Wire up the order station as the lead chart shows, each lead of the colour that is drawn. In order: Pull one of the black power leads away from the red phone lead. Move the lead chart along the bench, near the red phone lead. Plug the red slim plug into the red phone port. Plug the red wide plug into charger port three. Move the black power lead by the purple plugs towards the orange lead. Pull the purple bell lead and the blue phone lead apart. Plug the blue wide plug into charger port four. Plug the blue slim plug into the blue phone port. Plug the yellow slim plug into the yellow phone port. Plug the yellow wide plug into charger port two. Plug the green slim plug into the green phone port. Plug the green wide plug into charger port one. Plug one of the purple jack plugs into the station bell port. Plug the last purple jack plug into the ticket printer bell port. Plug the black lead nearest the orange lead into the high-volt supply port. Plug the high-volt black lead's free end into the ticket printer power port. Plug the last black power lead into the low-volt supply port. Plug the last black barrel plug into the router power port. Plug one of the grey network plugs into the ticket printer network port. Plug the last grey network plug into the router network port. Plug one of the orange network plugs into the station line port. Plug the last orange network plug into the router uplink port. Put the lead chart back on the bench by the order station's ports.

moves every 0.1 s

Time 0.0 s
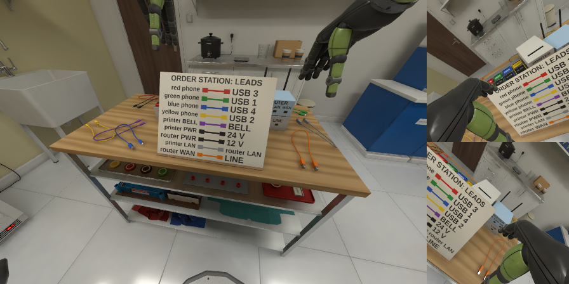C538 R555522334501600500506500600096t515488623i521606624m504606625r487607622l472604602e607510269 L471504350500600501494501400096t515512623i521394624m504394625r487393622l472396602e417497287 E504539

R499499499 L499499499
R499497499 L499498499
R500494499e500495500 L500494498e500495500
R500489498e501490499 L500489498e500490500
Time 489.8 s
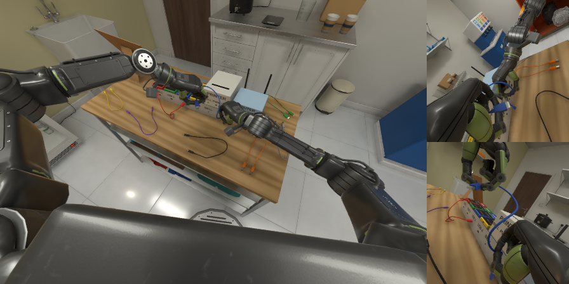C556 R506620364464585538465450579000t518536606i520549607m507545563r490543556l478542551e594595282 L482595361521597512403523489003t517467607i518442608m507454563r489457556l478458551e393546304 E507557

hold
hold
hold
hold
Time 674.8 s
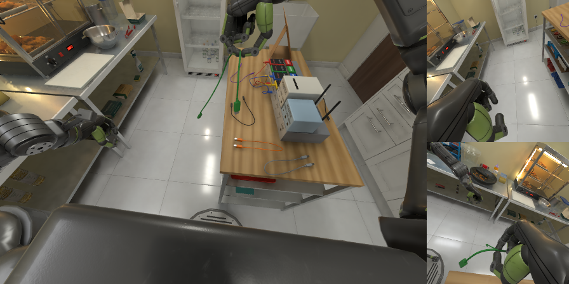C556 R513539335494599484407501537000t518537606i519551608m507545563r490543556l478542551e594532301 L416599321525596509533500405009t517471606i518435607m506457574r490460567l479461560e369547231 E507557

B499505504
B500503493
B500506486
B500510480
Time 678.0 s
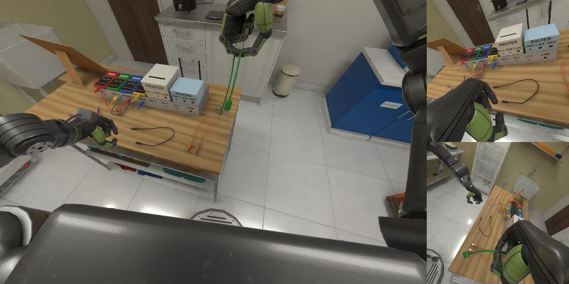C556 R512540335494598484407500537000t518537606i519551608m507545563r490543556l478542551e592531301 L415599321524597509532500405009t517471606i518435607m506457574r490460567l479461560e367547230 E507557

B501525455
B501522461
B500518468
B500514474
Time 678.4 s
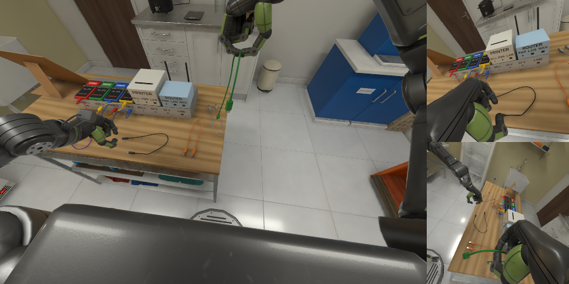C556 R512540335494598484407500537000t518537606i519551608m507545563r490543556l478542551e592531300 L415600321524597509532500405009t517471606i518435607m506457574r490460567l479461560e367547230 E507557

B500511480
B500507487
B500503494
B501504501
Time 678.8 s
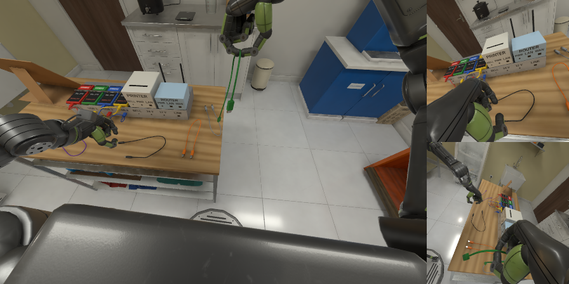C556 R512540335494598484407500537000t518537606i519551608m507545563r490543556l478542551e592531300 L415599321524597509532500405009t517471606i518435607m506457574r490460567l479461560e367547230 E507557

B503511508
B505520515
B507530522
B509538528
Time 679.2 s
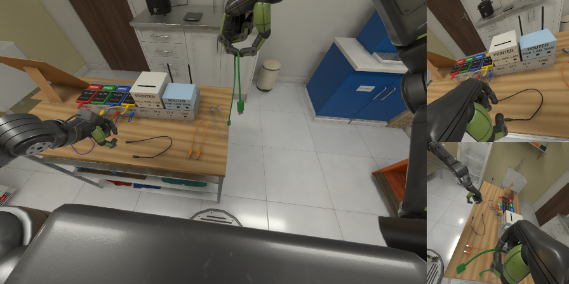C556 R511540335493598484407500537000t518537606i519551608m507545563r490543556l478542551e589531301 L414599321524597509532501405009t517471606i518435607m506457574r490460567l479461560e365547230 E507557

B511545533
B512551536
B513554539
B513556541
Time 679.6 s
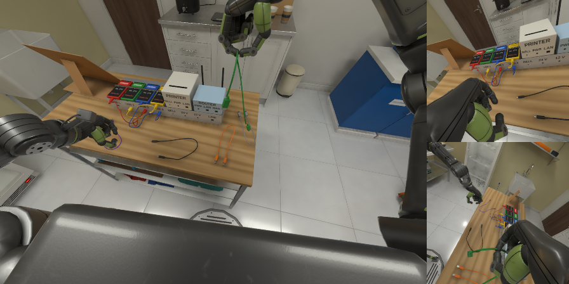C556 R512540335494598484407500537000t518537606i519551608m507545563r490543556l478542551e591531300 L414599321524597509532500405009t517471606i518435607m506457574r490460567l479461560e367547229 E507557

B513557541
B512555540
B512552538
B511548535
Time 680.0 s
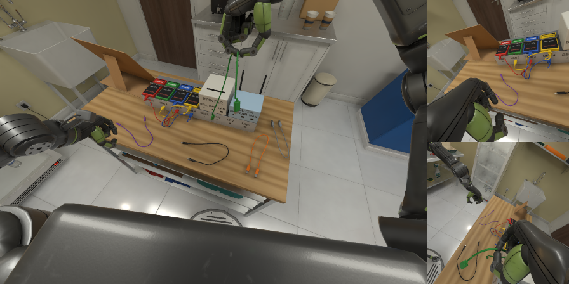C556 R512540334494598484407500537000t518537606i519551608m507545563r490543556l478542551e592531300 L415600321525597509532500405009t517471606i518435607m506457574r490460567l479461560e368547229 E507557

B510542530
B508533524
B506525518
B504516512
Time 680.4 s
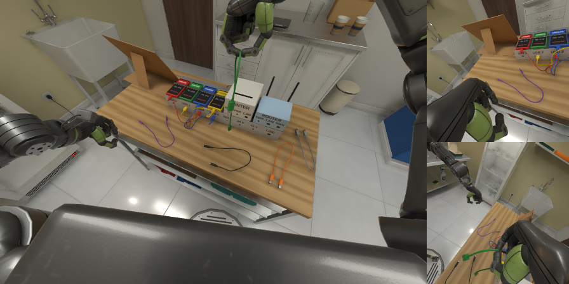C556 R513540334494598484407501537000t518537606i519551608m507545563r490543556l478542551e593531300 L415600320525597509532500405009t517471606i518435607m506457574r490460567l479461560e368547229 E507557

hold
hold
hold
hold
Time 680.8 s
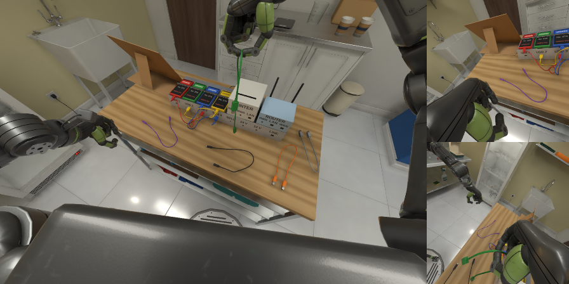C556 R513540335494598484407500537000t518537606i519551608m507545563r490543556l478542551e592532300 L415599321524597509532501405009t517471606i518435607m506457574r490460567l479461560e367547230 E507557

hold
hold
hold
hold
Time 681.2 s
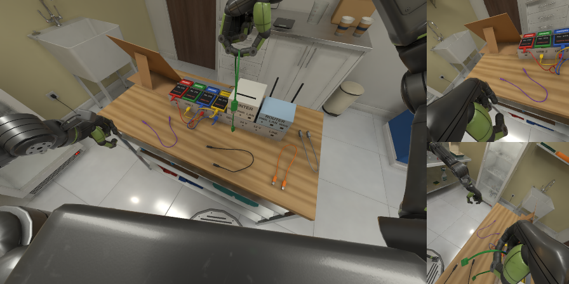C556 R512540335494598484407500537000t518537606i519551608m507545563r490543556l478542551e591531301 L414600321525597509532500405009t517471606i518435607m506457574r490460567l479461560e367547229 E507557

hold
R502499498
L501499499
hold
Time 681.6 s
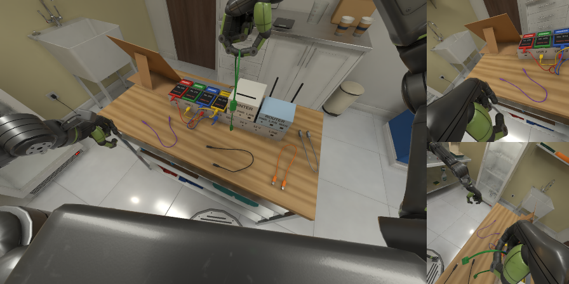C556 R512540335494598484407500537000t518537606i519551608m507545563r490543556l478542551e591531301 L414599321524597509532500405009t517471606i518435607m506457574r490460567l479461560e367547230 E507557

hold
hold
hold
hold
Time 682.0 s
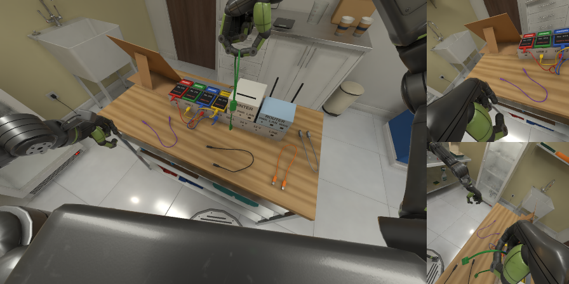C556 R512540335494598484407500537000t518537606i519551608m507545563r490543556l478542551e591531301 L414600321524597509532500405009t517471606i518435607m506457574r490460567l479461560e367547229 E507557

hold
hold
hold
hold
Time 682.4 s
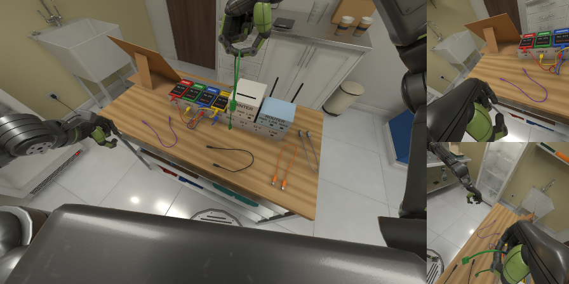C556 R512540335494598484407500537000t518537606i519551608m507545563r490543556l478542551e591531301 L414600321524597509532500405009t517471606i518435607m506457574r490460567l479461560e367547229 E507557

hold
hold
hold
hold
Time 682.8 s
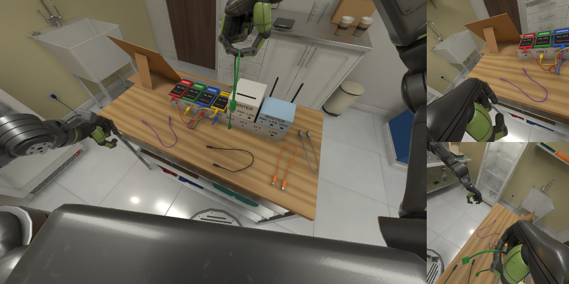C556 R512540335494598484407500537000t518537606i519551608m507545563r490543556l478542551e591531301 L414600321524597509532500405009t517471606i518435607m506457574r490460567l479461560e367547229 E507557

hold
hold
R491499502500503500500 L503501501500504504500t500503500i500497500
R479500505500507500500 L505504503500508508500
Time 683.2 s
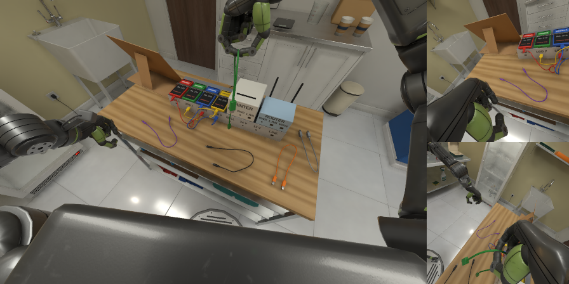C556 R510540335493598484408500538000t518537606i519551608m507545563r490543556l478542551e590531301 L415600321522597508530501405010t517471606i518435607m506457574r490460567l479461560e367547231 E507557

R467501508500511500500 L507508505500512512500
R459502510500513500500 L509510506501514515500
R457501510500514500500t500505498 L512511506501517517500
R461501510500513500500t500506498i501494497 L514512506501519518500
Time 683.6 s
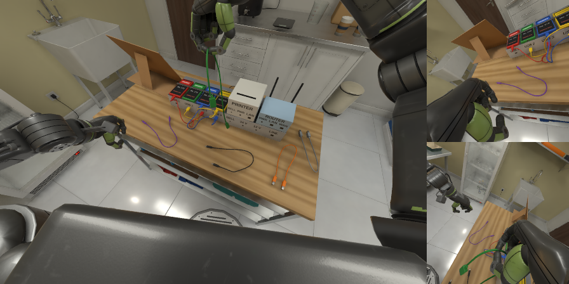C556 R493541340491598485416501554000t518537606i519551608m507545563r490543556l478542551e579527305 L418605324503600506509506401014t518474606i518432607m506457574r490460567l479461560e366547241 E507557

R470501507501510500500t500507497i501493496e477489504 L517512507502519519500
R481500504501507501500t501508496i502492495m500500499l500500499 L519511507503519518500
R492499501501504501500t500507497i501493496 L521510507503520517500
Rt500504498i501495497 L523511507504520517500
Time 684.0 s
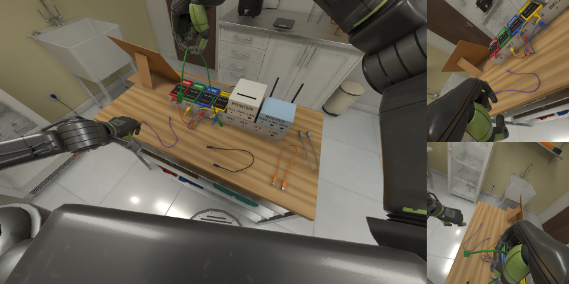C556 R484542342489598486423500563000t518537606i519551608m507545563r490543556l478542551e572524306 L424610328478597512478507403014t518474606i518432607m506457574r490460567l479461560e367549256 E507557

L526510506505520517500
Rm500500501l500500501 L529509506506521516500
R501499499 L532509505507521515500
L535508503508521514500
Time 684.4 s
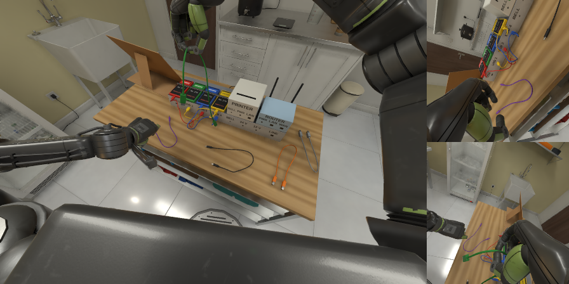C556 R483541342489598487423500563000t518537606i519551608m507545563r490543556l478542551e572524306 L436615332462587530447506415014t518474606i518432607m506457574r490460567l479461560e371554272 E507557

L540507501509521514500e520514540
L544505500510521513500e524515541
L548502497512520511500e529518540
L549500493512519509500
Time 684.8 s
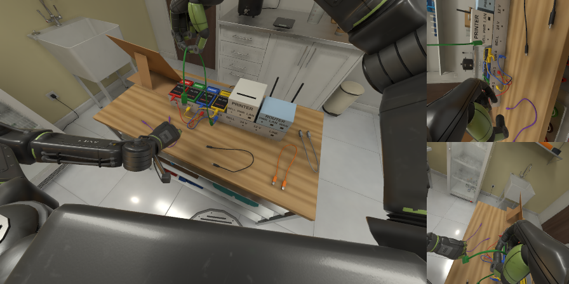C556 R483541342489598487423500563000t518537606i519551608m507545563r490543556l478542551e571524306 L454616333459573555423504436014t518474606i518432607m506457574r490460567l479461560e381561289 E507557

L550496490513518508500
L548494488513515506500
L547490485514513504500e540521528
L544487485514511502500e542518525
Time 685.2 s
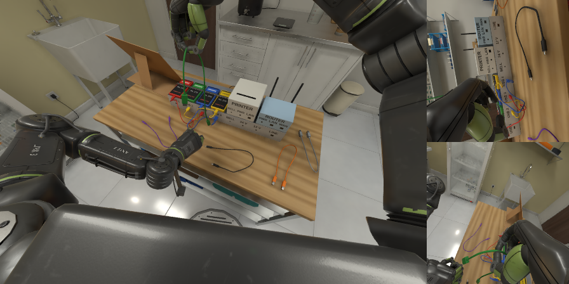C556 R483541342489598487423500563000t518537606i519551608m507545563r490543556l478542551e571524306 L475614329468556576410507457014t518474606i518432607m506457574r490460567l479461560e397571303 E507557

L537487491512509501500e534512519
L527489500509506501500
L513493508505504501500
L501497512502502500500
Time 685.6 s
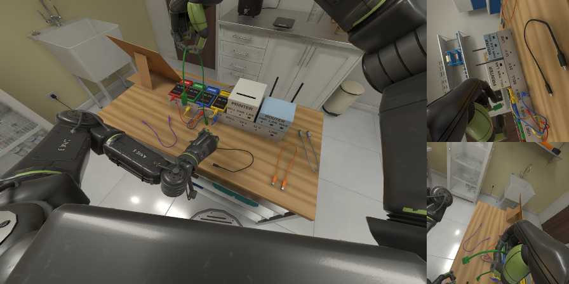C556 R483541342489598487423500563000t518537606i519551608m507545563r490543556l478542551e571524306 L487609329475545586406510468014t518474606i518432607m506457574r490460567l479461560e407573309 E507557

L496499509
hold
hold
hold
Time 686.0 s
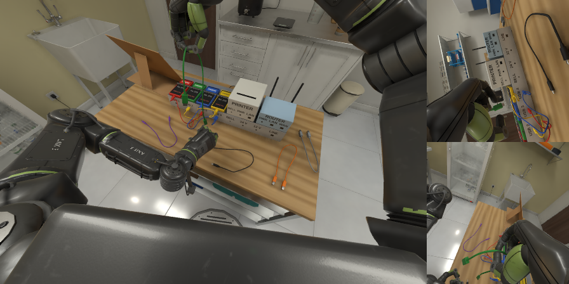C556 R483541342489598487423500563000t518537606i519551608m507545563r490543556l478542551e571524306 L486609332476544586406511468014t518474606i518432607m506457574r490460567l479461560e406572308 E507557

hold
hold
L501499498
L502499497
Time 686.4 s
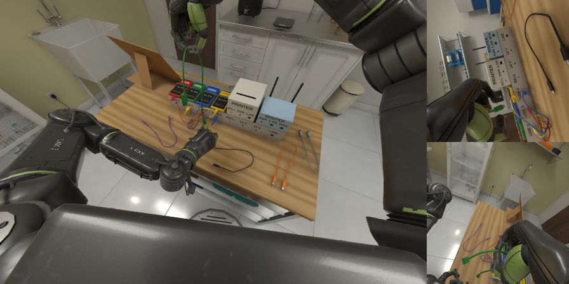C556 R483541342489598487423500563000t518537606i519551608m507545563r490543556l478542551e571524306 L486609332476544586406511468014t518474606i518432607m506457574r490460567l479461560e405572308 E507557

hold
hold
hold
hold
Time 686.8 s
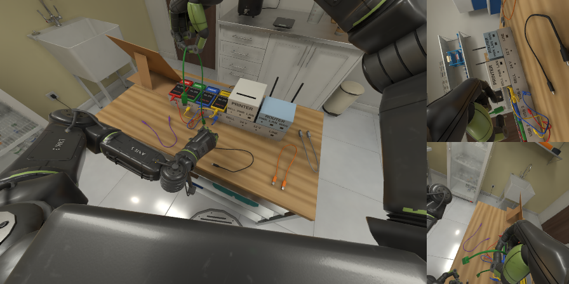C556 R483541342489598487423500563000t518537606i519551608m507545563r490543556l478542551e571524306 L487609331476544586406511468014t518474606i518432607m506457574r490460567l479461560e406572308 E507557

hold
hold
hold
hold
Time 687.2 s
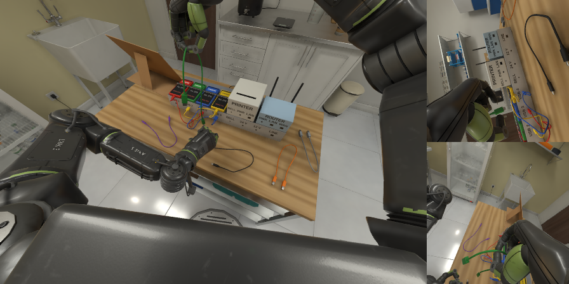C556 R483541342489598487423500563000t518537606i519551608m507545563r490543556l478542551e571524306 L487609331476544586406511468014t518474606i518432607m506457574r490460567l479461560e406572308 E507557

hold
L502498507500499500500
L503497516501498500500
L504496522501497500500e504491505
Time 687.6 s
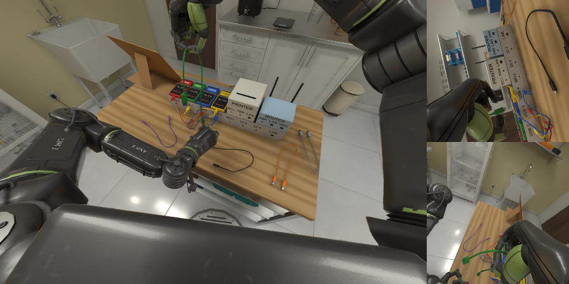C556 R483541342489598487423500563000t518537606i519551608m507545563r490543556l478542551e571524306 L487608335474544586406511467014t518474606i518432607m506457574r490460567l479461560e406572309 E507557

L505496524501497500500
L504497522501498500500
L501498517501499500500
L499498513
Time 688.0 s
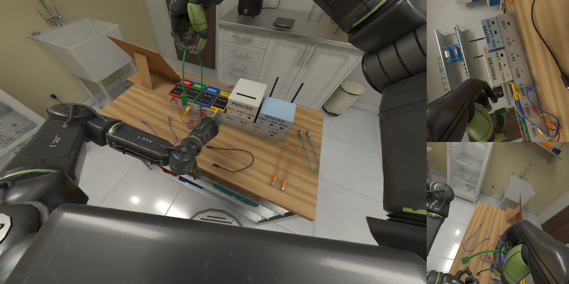C556 R483541342489598487423500563000t518537606i519551608m507545563r490543556l478542551e571524306 L488608345471543586408511464014t518474606i518432607m506457574r490460567l479461560e407569310 E507557

L497498510
L497498508
L497498507
L499499505
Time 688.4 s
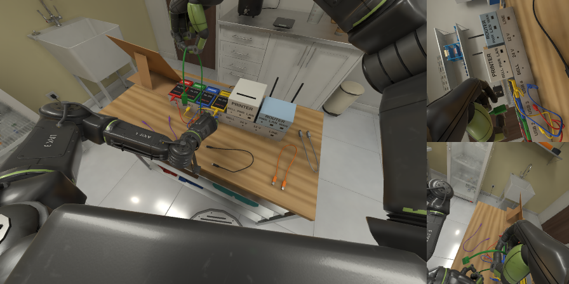C556 R483541342489598487423500563000t518537606i519551608m507545563r490543556l478542551e571524306 L486607349471543586408511464014t518474606i518432607m506457574r490460567l479461560e405567310 E507557

L500499501
hold
hold
L500499498
L499498498t500495500i500505500
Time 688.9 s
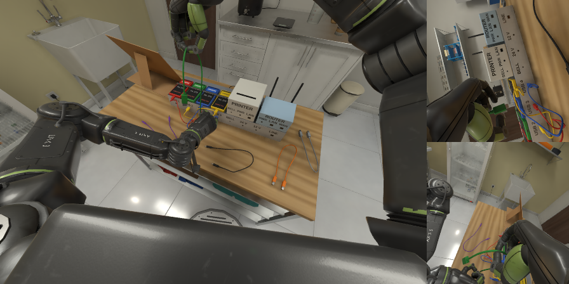C556 R483541342489598487423500563000t518537606i519551608m507545563r490543556l478542551e571524306 L486607350471543586408511464014t518474606i518432607m506457574r490460567l479461560e405567309 E507557

L499498498
Li500505500
Li501505500
Lt500499500i501505500
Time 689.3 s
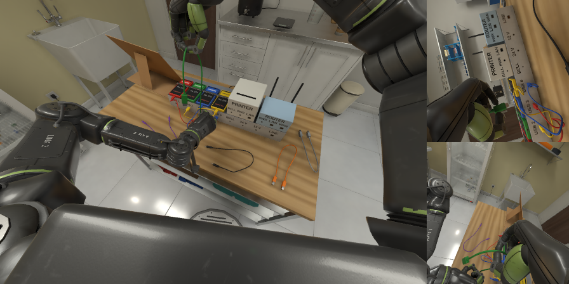C556 R483541342489598487423500563000t518537606i519551608m507545563r490543556l478542551e571524306 L486607349472543586407511464006t518469606i518438608m506457574r490460567l479461560e404567309 E507557

Lt500498500i501505500
Lt500497500i500505500
Lt500496500i500505500
Lt500499499i500502499r500500499
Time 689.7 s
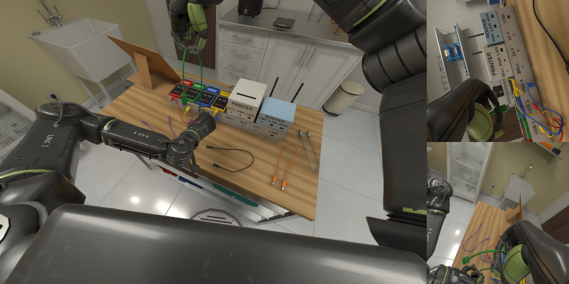C556 R483541342489598487423500563000t518537606i519551608m507545563r490543556l478542551e571524306 L486607349471543586408511464002t517467607i518443609m506457574r490460567l479461560e404567309 E507557

Lt501497497i501504496m500500498r500500497l500500498
Lt501494496i502506495m500500497l501500497
Li501506496m500500497r500500497
Lt500494497i501508496m500500497r500500497l501499497
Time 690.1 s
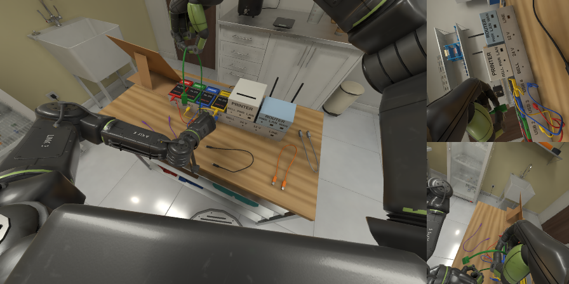C556 R483541342489598487423500563000t518537606i519551608m507545563r490543556l478542551e571524306 L486607349471543586408511464001t518466606i519442608m506457571r490460563l479461557e404567309 E507557

Lm500500497r500500497
Lm500500497r500500497l500500498
R503500498t500506498i501494497r500500501l501499500 Lt500492496i502510495m500500497r500500497l500500498
R511503497500499500500t501509496i502492495 Lt501485492i503516490m500500497l500500498
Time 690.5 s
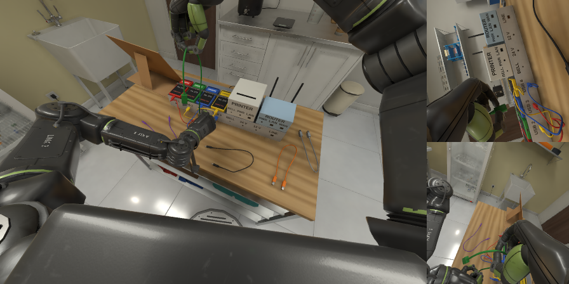C556 R483541342489598487423500563000t518537606i519551608m507545563r490543556l478542552e571524306 L486607349471543586408511464001t518466606i518443608m507457567r491460560l479460554e404567309 E507557

R522506496500497500500t501510495i502490494 L500499499499499500500t502480488i505520486m500500497r500499498l500499498
R533510494500495500500r500500499 L500497499497499498500i504520485m500499498l500499498
R540514494500493500500t501510495 L500495499495500497500t502478487i504521485m500499498r499499498e495490500
R543517493500492500500m500500499l500501499 L499494500492500496500l500499499
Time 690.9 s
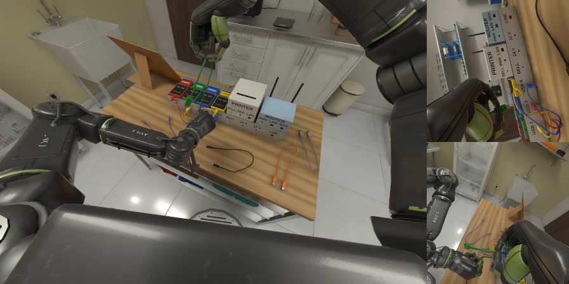C556 R496546340490599486418500558000t518537606i519551608m507545563r490543556l478541551e583530304 L485606349472547584408512463002t518466607i519443609m507456564r490459558l479459552e403565309 E507557

R542521494500492500500e534521488 L498493500490500495500m500499498r499499499l500499499
R539526495500492500500e531522487 L498492500489500495500
R535529496500491500500e527525487 L497491500487500494500
R532533497500491500500e522526488 L496490501486500493500i505521483r500498499
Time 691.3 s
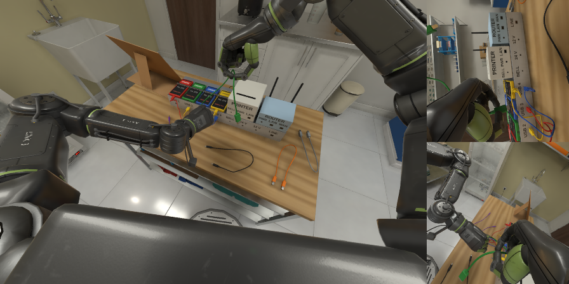C556 R513558339492599485412500547000t518537606i520551608m507545562r490543556l478542551e596540298 L484604349477563574409513461002t517466607i519443609m507455562r490458557l478458551e398559307 E507557

R529535498500491500500e518525488 L495488502486500493500
R527538500500491500500e514525490 L495487502485500493500
R523540502500491500500e511523491 L495486502485500492500
R514542505500491500500 L495485502485500492500
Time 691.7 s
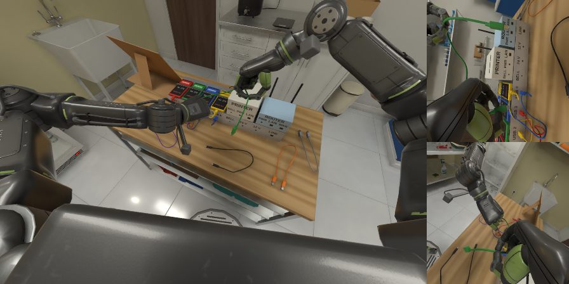C556 R525575339493598484406499534000t518537606i520551608m507545562r490543556l478542551e604551293 L482600350485579559410514458002t517466607i518443609m507455562r490457556l478458551e392552304 E507557

R504544508500491499500 L494484502485499493500
R495542512500492499500 L494479503485499493500
R488542514500493500500t501512493i502488492 L493478504485500493500
R484538514500494500500t501514492i503486491 L493477505487500493500
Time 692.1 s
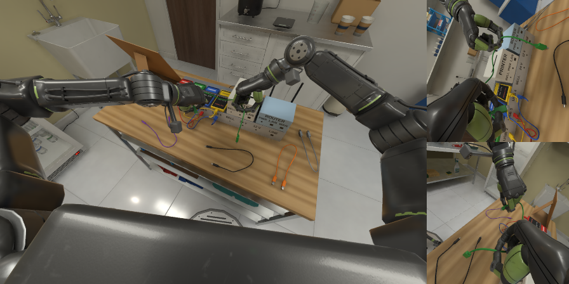C556 R524593344496598483403500522000t518537606i520551608m507545562r490543556l478542551e599560296 L480592351493592539412513454002t517466607i518443609m507455562r490457556l478458551e388544300 E507557

R483533513501495500500t501516490i503485489 L495477504488500494500
R481527513501497500500t502518489i504483487 L496478503489500495500
R480523513501498500500t502520487i504482485 L497480502491500495500
R478519513501498500500t502521487i504481485 L498480502493500496500e500491499
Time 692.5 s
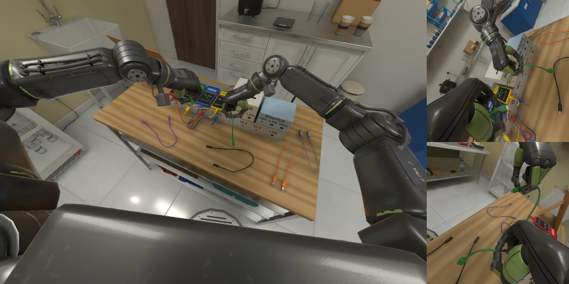C556 R516606350497598483401500516000t519538605i519550607m507545562r490543556l478542551e588566301 L478583352502597524413514452002t517466607i518443609m507455562r490457556l478458551e387540298 E507557

R478518513t502520487 L499481502494500497500
R481514511500499500500 L500482502495500498500
R486510508 L500484502496500499500
R493504503t502518489i504483487 L501485502497500499500
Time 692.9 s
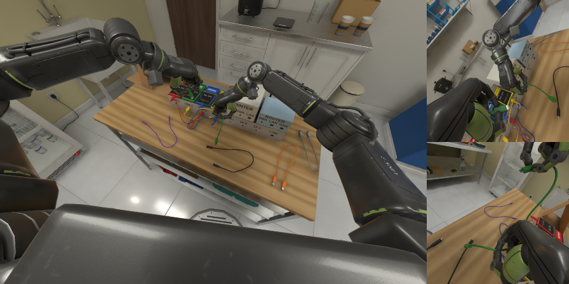C556 R507614355498598482401500514000t519539605i520550607m507545562r490543556l478542551e578569304 L478576354505598517414513451002t517466607i518443609m507455562r490457556l478458551e388537298 E507557

Rt501516490i503485489m500501500r500501499 L501487501497500499500
R501499499t500512494i502488493m500501499 L501492499
R501499499t500509496i502491495
hold
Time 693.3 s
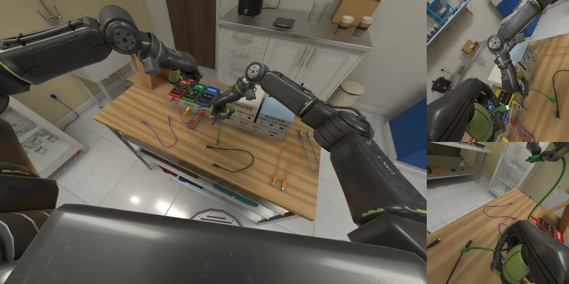C556 R507614356498598483401500515000t519538606i519550608m507546562r490544555l478542550e577569304 L478573354506599514414512451002t517466607i518443609m507455562r490457556l478458551e388536298 E507557

Rm500500501
hold
hold
hold
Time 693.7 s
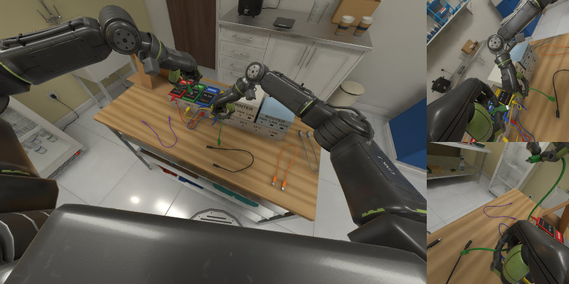C556 R507614356498598483401500515000t518538606i519551608m507545562r490544555l478542550e577569304 L478573354506599514414512451002t517466607i518443609m507455562r490457556l478458551e388536298 E507557

hold
hold
L501499499
hold
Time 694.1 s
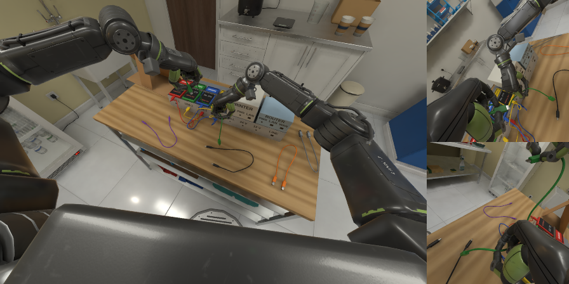C556 R507614356498598483401500515000t518538606i519551608m507546562r490544555l478542550e577569304 L478573354506599514414512451002t517466607i518443609m507455562r490457556l478458551e388537298 E507557

hold
L501499499500499499500
L501498499500494499500
L500497499500488498500
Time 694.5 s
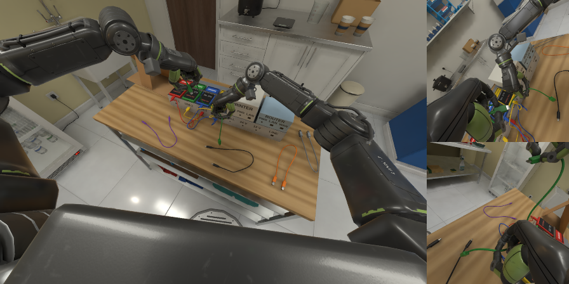C556 R507614356498598483401500515000t518538606i519551608m507546562r490544555l478542550e577569304 L478573354507599514416513447002t517466607i518443609m507455562r490457556l478458551e388536298 E507557

L499497500499482498500
L499498501498477497500
L499497501499474497500e503493502
L499497501499473496500
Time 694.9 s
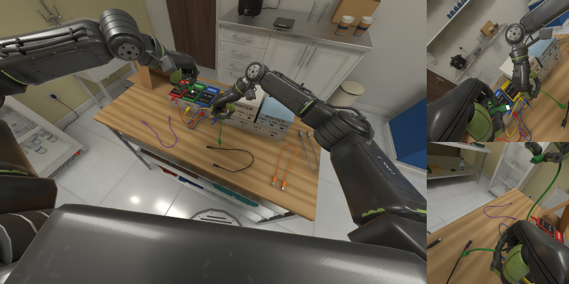C556 R507614356498598483401500515000t518538606i519551608m507546562r490544555l478542550e577569304 L477572355506599514437515423002t517466607i518443609m507455562r490457556l478458551e388534298 E507557

L499497501498472496500
L498499501498471496500
L497500501499471497500e513491510
L497501501498472497500
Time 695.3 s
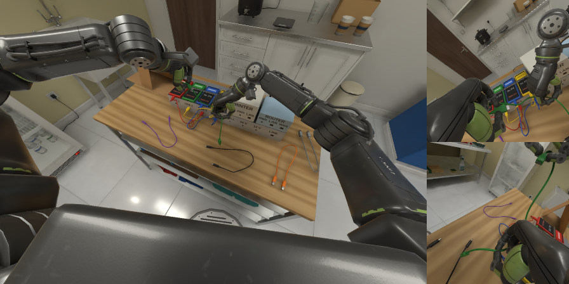C556 R507614356498598483401500515000t518538606i519551608m507546562r490544555l478542550e577569304 L476572356507599514476515404002t517466607i518443609m507455562r490457556l478458551e393532301 E507557

R500499500 L497501501498472496500
R500499501500502500500 L496503501498472496500
R499498503500504500500 L494504502499471497500
R499498505500505500500 L494505502499473497500
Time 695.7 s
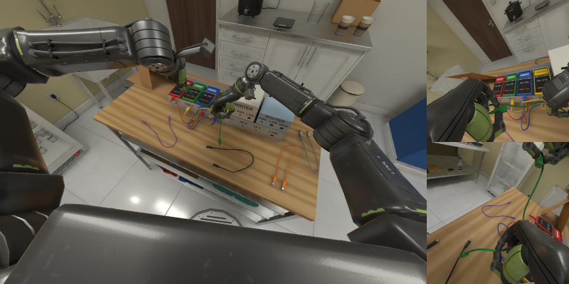C556 R506614357497598483402500518000t518538606i519551608m507546562r490544555l478542550e577569305 L473574357507599514519513403002t517466607i518443609m507455562r490457556l478458551e399530307 E507557

R499499503 L497504501499484498500
hold
R500499499501501500500
hold
